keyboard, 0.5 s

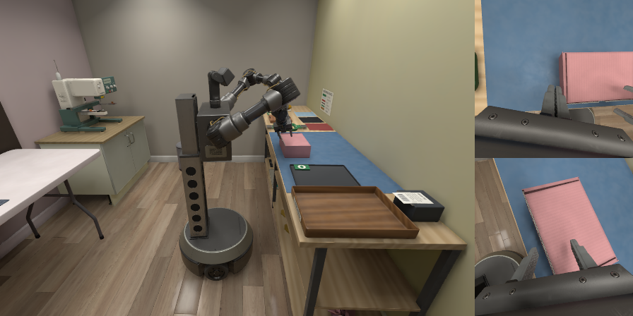R 310 492 1384, 33 85 42, 94 -27 -20, 63. L 362 431 1584, 33 94 -10, -28 -1 -96, 2. Base. Camera 615, -1 42 91, 100 2 0

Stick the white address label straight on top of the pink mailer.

R> d21 r21 s80 i15 e15 j1 x27 L> z4
